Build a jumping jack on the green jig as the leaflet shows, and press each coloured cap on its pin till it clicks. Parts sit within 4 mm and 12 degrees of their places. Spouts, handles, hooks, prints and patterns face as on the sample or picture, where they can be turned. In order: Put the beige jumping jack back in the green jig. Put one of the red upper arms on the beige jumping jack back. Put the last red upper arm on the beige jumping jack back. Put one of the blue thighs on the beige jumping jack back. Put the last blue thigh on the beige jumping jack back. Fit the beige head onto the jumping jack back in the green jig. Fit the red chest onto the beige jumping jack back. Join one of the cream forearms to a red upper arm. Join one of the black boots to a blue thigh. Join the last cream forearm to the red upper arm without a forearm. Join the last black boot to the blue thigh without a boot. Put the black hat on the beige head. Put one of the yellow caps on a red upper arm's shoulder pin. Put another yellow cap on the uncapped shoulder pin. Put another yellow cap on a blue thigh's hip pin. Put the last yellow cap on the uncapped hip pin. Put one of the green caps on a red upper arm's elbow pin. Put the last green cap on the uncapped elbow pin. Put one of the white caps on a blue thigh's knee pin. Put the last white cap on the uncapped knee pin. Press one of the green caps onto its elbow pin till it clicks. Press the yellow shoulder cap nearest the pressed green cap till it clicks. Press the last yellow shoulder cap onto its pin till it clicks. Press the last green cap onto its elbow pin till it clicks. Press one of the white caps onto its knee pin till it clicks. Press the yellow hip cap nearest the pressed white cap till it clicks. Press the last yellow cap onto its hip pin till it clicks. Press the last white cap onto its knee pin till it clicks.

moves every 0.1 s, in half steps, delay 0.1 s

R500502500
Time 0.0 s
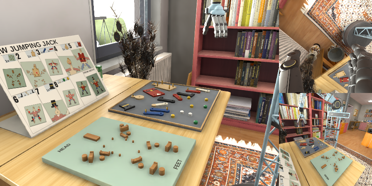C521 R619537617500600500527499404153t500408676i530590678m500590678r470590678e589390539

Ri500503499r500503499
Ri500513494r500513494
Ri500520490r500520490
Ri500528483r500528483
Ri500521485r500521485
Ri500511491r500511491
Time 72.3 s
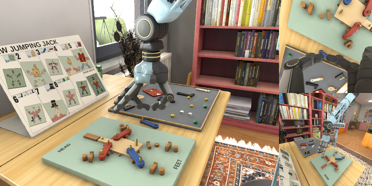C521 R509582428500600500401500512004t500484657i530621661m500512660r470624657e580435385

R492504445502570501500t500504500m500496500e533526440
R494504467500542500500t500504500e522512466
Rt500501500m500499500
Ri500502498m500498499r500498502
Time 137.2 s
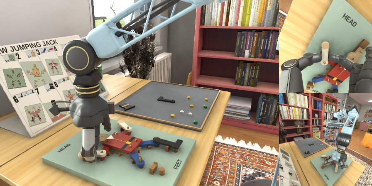C521 R466594385500600501496499600019t500478658i530622659m500520660r470620661e570476375

R527448549500506500500i500501499
R547458582500510500500i500501499e524424497
R559474606500514500500e519426504
R567486616501514498500e517432510
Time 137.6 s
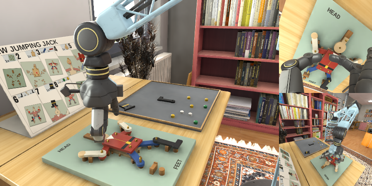C521 R473585396499600500501500600020t500477658i530624657m500520660r470625657e573465375

R568494622501514498500e509438519
R570500626502516497500
R572502627502516497500
R572504627503516500500
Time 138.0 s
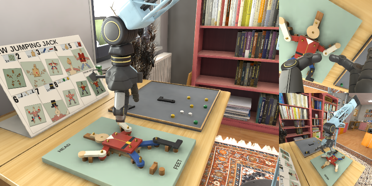C521 R488583421500600501512499599020t500477658i530625657m500520660r470625657e575453378

R570502626503514500500e496458537
R570502626501514498500e492464539
R570504626502516497500
R570506626501516498500
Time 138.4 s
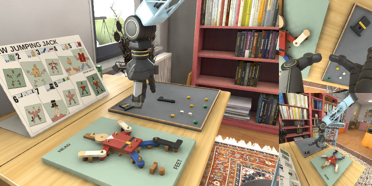C521 R502583446500600501522499598020t500477658i530625657m500520660r470625657e573445387

R573510625503516500500
R571514624503516500500e481480558
R571518624502514497500e477490560
R568522622501514498500e472496566
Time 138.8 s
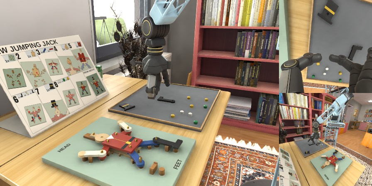C521 R517585472501600502533498594020t500477658i530625657m500520660r470625657e568441399

R565528615501514498500
R557534599503512500500
R541540571503508500500
R524538542503506500500
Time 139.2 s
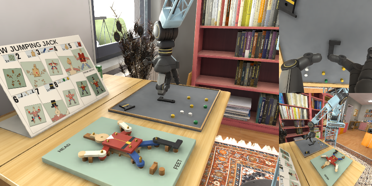C521 R530591494501600502541497591020t500477658i530625657m500520660r470625657e561442414

R510526517
R502512504
R500502500500500500500
hold
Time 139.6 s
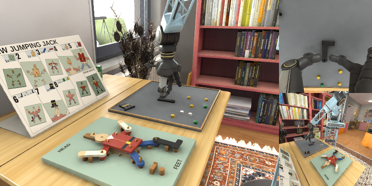C521 R532595497502600503543496590020t500478658i530625657m500520660r470625657e559445419

R500504500
R498516499
R498528499
R500532500
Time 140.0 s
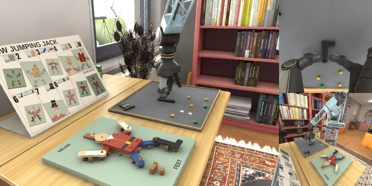C521 R532597497502600503543497590020t500478658i530625657m500520660r470625657e558446419

R500528500e497508498
R500516500e501502496
Re503494495
R502502501
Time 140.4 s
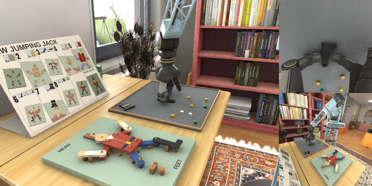C521 R532601497502600503543497590020t500478658i530625657m500520660r470625657e556450420

hold
Rt500502500m500498500
Rt500505500m500495500
Rm500495500
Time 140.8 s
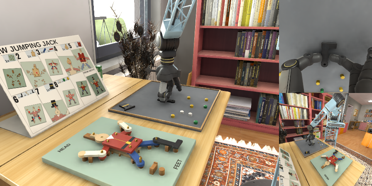C521 R532601497502600503543497590018t500478658i530625657m500519660r470625657e556450420

Rt500504500m500495500
Rt500501500m500498500
Rt500500499i500498502m500498498r500498502
Ri500495504r500496503
Ri500494505m500498498
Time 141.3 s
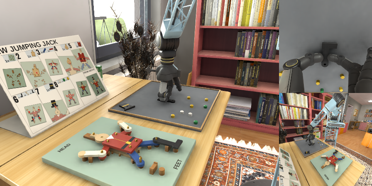C521 R532601497502600503543497590012t500481658i530624658m500516661r470624657e556450420

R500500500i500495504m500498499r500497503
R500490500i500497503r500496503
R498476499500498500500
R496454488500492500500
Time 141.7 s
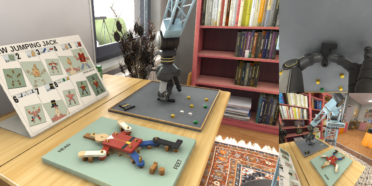C521 R532600497502600503543497590013t500480658i530619662m500516660r470619662e557449420

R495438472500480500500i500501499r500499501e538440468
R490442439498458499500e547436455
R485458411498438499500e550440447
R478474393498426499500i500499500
